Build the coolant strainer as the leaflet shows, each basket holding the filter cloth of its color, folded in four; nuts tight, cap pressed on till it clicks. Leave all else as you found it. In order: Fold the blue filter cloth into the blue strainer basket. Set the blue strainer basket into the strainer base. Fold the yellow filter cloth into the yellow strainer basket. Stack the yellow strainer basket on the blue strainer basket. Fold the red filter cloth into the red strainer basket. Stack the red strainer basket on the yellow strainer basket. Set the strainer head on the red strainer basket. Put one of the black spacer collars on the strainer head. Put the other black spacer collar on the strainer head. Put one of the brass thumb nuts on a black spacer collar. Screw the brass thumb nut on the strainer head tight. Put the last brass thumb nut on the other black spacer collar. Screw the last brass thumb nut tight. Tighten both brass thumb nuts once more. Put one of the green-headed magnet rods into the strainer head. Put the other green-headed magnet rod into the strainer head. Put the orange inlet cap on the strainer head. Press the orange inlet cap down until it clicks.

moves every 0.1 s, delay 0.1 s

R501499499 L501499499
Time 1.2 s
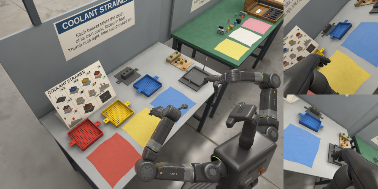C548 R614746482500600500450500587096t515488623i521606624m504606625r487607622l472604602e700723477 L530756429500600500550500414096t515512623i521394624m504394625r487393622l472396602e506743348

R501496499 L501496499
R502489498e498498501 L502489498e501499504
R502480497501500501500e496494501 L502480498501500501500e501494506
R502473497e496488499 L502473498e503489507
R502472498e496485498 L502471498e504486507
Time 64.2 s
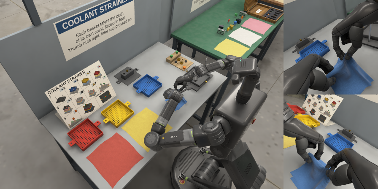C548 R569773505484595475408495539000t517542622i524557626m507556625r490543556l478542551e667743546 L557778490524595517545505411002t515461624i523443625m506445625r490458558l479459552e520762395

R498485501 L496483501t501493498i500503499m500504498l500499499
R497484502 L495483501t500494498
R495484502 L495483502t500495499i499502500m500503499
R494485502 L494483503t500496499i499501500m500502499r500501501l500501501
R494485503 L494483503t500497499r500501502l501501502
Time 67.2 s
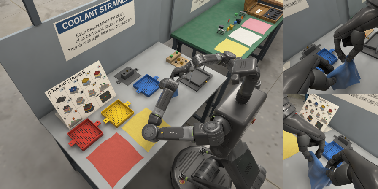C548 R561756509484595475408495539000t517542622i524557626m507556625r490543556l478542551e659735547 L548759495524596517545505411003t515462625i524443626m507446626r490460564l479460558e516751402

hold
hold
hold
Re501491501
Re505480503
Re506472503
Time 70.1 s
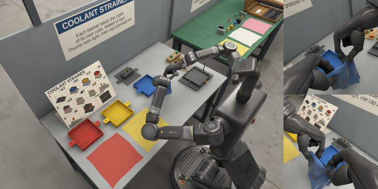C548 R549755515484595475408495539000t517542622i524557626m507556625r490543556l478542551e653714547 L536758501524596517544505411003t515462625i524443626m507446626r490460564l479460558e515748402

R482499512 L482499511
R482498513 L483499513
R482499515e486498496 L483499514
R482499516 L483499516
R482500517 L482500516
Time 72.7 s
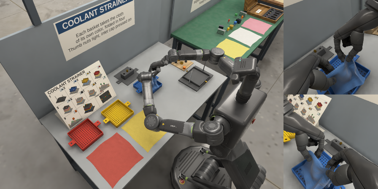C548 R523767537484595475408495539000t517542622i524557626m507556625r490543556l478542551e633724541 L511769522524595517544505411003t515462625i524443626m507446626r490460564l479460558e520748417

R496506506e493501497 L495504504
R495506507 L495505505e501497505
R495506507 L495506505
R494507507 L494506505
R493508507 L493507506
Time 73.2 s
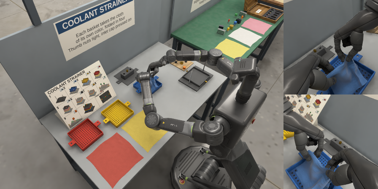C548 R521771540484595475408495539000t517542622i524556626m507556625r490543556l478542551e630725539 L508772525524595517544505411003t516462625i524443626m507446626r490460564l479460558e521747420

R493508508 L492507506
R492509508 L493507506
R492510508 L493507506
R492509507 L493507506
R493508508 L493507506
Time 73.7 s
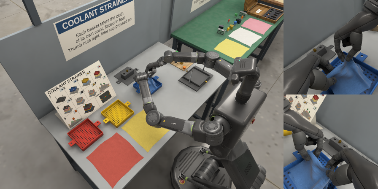C548 R517776544484595475408495539000t517542622i524556626m507556625r490543556l478542551e625729536 L504777528524595517544505411003t516462625i524443626m507446626r490460564l479460558e523747424

R493508507 L493507506500499501500
R493509507 L494506506
R493507506 L494506506
R494506506 L494506505
R495506505 L495505504
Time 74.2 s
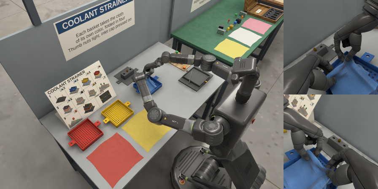C548 R512780548484595475408495539000t517542622i524556626m507556625r490543556l478542551e619732532 L501781532524596517545505411003t516462625i524443626m507446626r490460564l479460558e525746428

R495506505 L496504504
R495505505 L496503504
R496504504 L496503503
hold
hold
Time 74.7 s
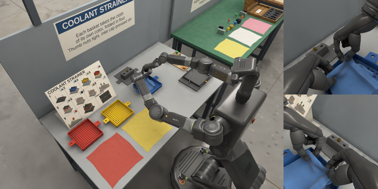C548 R509784551484595475408495539000t517542622i524556626m507556625r490543556l478542551e613734526 L498783535524596517545505411003t516462625i524443626m507446626r490460564l479460558e528745433

L501498499
hold
hold
R503499500 L502499500
R504499500 L503499501
R506499500 L504498502
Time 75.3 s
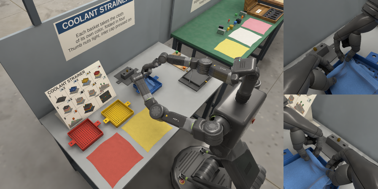C548 R509784552484595475408495539000t517542622i524556626m507556625r490543556l478542551e612734526 L498784535524596517545505411003t516462625i524443626m507446626r490460564l479460558e528745433

R506499500t507546468 L503498502
Rt504533481i496481491m498484491r500499502l500499501 Lt499503500i500497500m500496500r500500501
R502498500t500503497i499501498m499503498r500498506l500499503 Lt499513500i500487500m500485500
Rt497480501i500516499m499516500l501497506 Lt499520500i500481500m499479500r500500502l500501501
Rt496475502i497519500m497518501l501498507 Lm499482500
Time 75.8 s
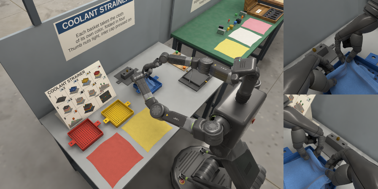C548 R511784552484595475408495539000t519542623i527556625m510558625r490542558l478541552e614734528 L498784536523596517545505411010t515466625i524440626m507441626r490460565l479460559e529745434

Rt497474503i498518501m498516502r500500502 Lt500511499
Rt499489501i499507500m499510501r500500502 Lm500496499
Rt500498500i500501500r500500502 Li500499500
Rm500504500r500500502l500500501
Rr500500502
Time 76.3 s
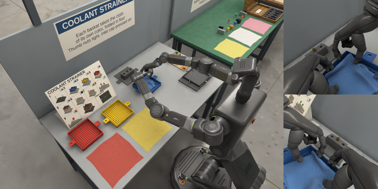C548 R511784552484595475408495539042t515518624i524575625m506576625r490541564l479539559e614734528 L498784536524596517545505411045t515483624i524424626m506423625r490460566l479461559e529745434

Rr500500502
Rm500501501
R501499499
L501499500
Rm500500501
R501500499 L500498500
R500500499
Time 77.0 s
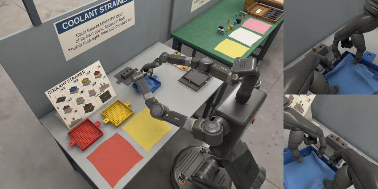C548 R510784552484595475408494539041t515519624i524575625m506575625r490541566l479539560e614734527 L498784536524596517545505411045t515483624i524424626m506423625r490460566l479461559e529744435

hold
R501500499
R501500500 L500499500
hold
hold
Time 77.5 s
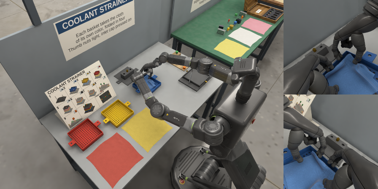C548 R510784553483595475408494539040t515519624i524575625m506574625r490541566l479539560e613734527 L498784537524596517545505411045t515483624i524424626m506423625r490460566l479461559e529744435

R501499499 L501498499
R501496499 L501495499
R501491499 L500491499
R502487499 L500487499
R502485499m500499499 L501486499
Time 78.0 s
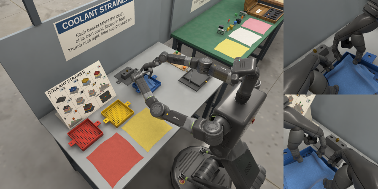C548 R510782553484595475408495539041t515519624i524575625m506576626r490541566l479539560e613733526 L498782537524596517545505411045t515483624i524424626m506423625r490460566l479461559e529743435

R502485499 L502485498
R502484499 L502485498
R503484498 L502484498
R504483497 L502484497
R506485496 L503484494
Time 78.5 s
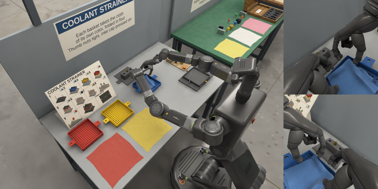C548 R510775553484595475408495539041t515519624i524575625m506574625r490541566l479539560e614730528 L498775537524596517545505411045t515483624i524424626m506423625r490460566l479461559e528741435

R508486494e510491509 L503486492
R510487494 L504487491
R510488493 L505489491
R510491494 L504490491
R508492495 L504492492
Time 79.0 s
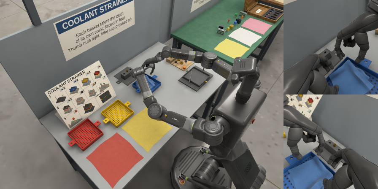C548 R514769550484595475408495539041t515519624i524575625m506574625r490541566l479539560e620726533 L499769533523596517545505411045t515483624i524424626m506423625r490460566l479461559e525740431

R506494496 L503494494
hold
hold
hold
hold
hold
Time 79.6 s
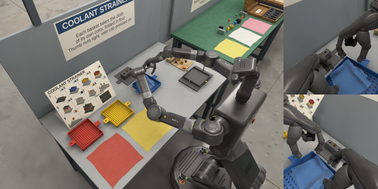C548 R515768549484595475408495539041t515519624i524575625m506574625r490541566l479539560e623725535 L500767531524596517545505411045t515483624i524424626m506423625r490460566l479461559e524741429

R501498499
L501498499
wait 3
R501499499t500499500i500501500
Rt500493501i499509502m500505501r500498505l501500501
Rt500482502i498520502m500515502r499501526l501497513
Rt500474499i498527499m499525501r497527550l499509538
Rt500476497i498520497m498526499r497556550l493541547
Ri499512497m498518498r499558530l491563531
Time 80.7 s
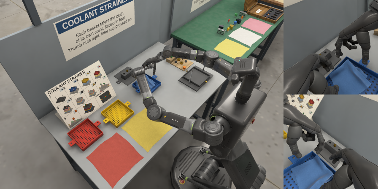C548 R515768549484595475408495539073t515503626i522594627m506588627r489541593l480536575e623725535 L500767531524596517545505411045t515483624i524424626m506423625r490460566l479461559e524741429

Rr500543507l494553508
Rr500520498l499528495
Rr500510498l501512494
R502499498500501500500t500510501i499496501m500496500r500497499l501491504 L500498497
R504499496501502499500t500515501i499491501m500490500r500489500 L498496491500501500500
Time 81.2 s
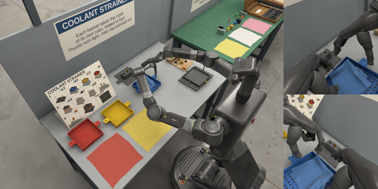C548 R515768549484595475408495539096t515488623i522606624m504606625r488605622l472600605e623725535 L500767531524596517545505411045t515483624i524424626m506423625r490460566l479461559e524741429

R506498494t500517501i500488501m500487500r500488500l500489504 L496495485499501501500
R507498492501502498500t500514500i500487500m500487500r500488500l500490501 L495495481499501502500
R508499491501503498500t500514500i500488500m500488500r500488500l500491500 L496495481499501502500e491498485
R508500491502503498500t500514500i500488500m500488500r500488500 L496495480498501501500
R508500492502503499500t500513500i500488500m500488500r500488500l499493499 L496494479498501501500
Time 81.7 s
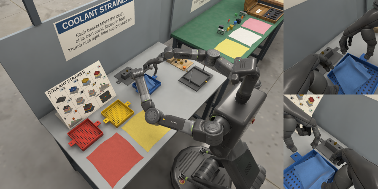C548 R518768546485596477410496543061t515512624i521587625m504588625r488587622l473580610e625724537 L498766524522596516544505410045t515483624i524424626m506423625r490460566l479461559e521741423

R508501491501503498500t500510500i500488500m500488500r500488500l500490500 L496494478498502502500
R508500490501503498500t500509500i500488500m500488500r500488500l500489500 L496494477498502502500
R508501489502504498500t500508500i500488500m500488500r500488500l500496500 L496493475498502502500
R507501489502504498500t500499500i500497500m500498500r500495500 L497493474498501502500
R507501489502504498500t502515496i500491498m500496499r500496500l500499500 L498493473498501502500
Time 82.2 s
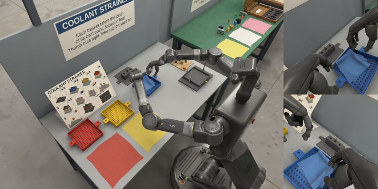C548 R522769542487597481412498548027t515527624i521569626m504569625r488568622l472569609e629721539 L495763513519597512541503409045t515483624i524424626m506423625r490460566l479461559e517741414

R507501489502504498500t500501500i500496500m500497500r500497500l500497500e500492500 L498493473498502502500
R507502489502504497500t500501501 L498493472497502502500
R507503489502504497500t499496502m500496501 L499493472497502503500
R506503489502504498500t501515496i500492498m500496499 L500493471497502503500
R506503489502503498500t500499500i500499500m500499500 L501494472498502503500
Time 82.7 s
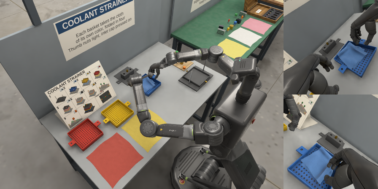C548 R525770537490598485416500554021t515529624i521564625m504565625r488565622l472567609e629718539 L493760499515599508539501408045t515483624i524424626m506423625r490460566l479461559e513741403

R505504489502503498500t500498500i500501500 L502493471498503503500
R505505489501503499500m500501501 L503493472498505503500
R504505489501503499500t500497501 L504493473498507503500
R504505489501502499500 L505494473499507503500
R502506489502502499500 L506494474499507503500
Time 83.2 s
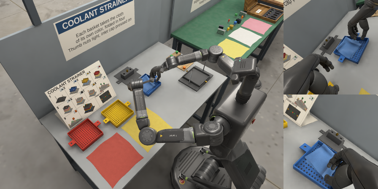C548 R526773532492599488419500559020t515530624i521564625m504565626r488565622l472567609e629717539 L494758485510599504531500405045t515483624i524424626m506423625r490460566l479461559e511741391

R502506490502502499500 L506495475499506503500
R502506490501503499500 L507495476499506503500
R502506491501503499500 L507495477499506503500
R501506491501502499500 L507495479499506503500
R500506492501502499500 L507496480499505502500
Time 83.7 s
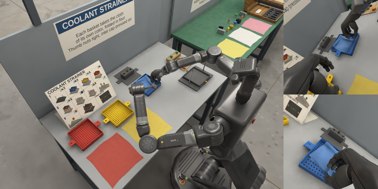C548 R527776527493599491422500562020t515529624i521564625m504565626r488565622l472567609e626718537 L496756473504600502521501402045t515483624i524424626m506423625r490460566l479461559e511740380

R500506492501502499500 L508496481499505502500e501495482
R500506493501502499500e492499495 L508495482499504502500
R501506493 L508495483499504502500
R501504494501501500500 L507496485499504502500
R501503496501501500500 L505498491
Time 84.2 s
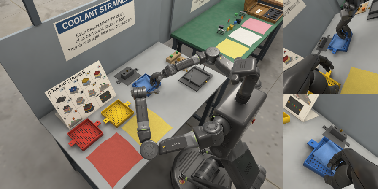C548 R526780523494600493423500564020t515529624i521564625m504565626r488565622l472567609e623718535 L499754464501600500513500401045t515483624i524424626m506423625r490460566l479461559e512739371

R501500499
hold
hold
hold
hold
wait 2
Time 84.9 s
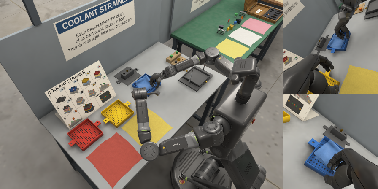C548 R526780523494600493424500565020t515529624i521564625m504565626r488565622l472567609e623718535 L500754462500600500512500401045t515483624i524424626m506423625r490460566l479461559e512738369

hold
R502499501
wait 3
R501502500
R501505500
R501507500
